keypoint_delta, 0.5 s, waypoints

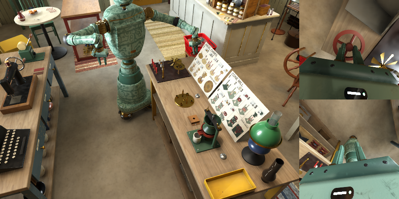R -408 902 1363, 0 100 1, -99 0 12, 34. L 401 1070 1748, 12 98 -19, -83 0 -55, 23. Base. Camera 1174, -3 69 72, 100 4 0

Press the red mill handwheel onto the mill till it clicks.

R499500500501500500501500500 L487382520518501514480501489 B500500500
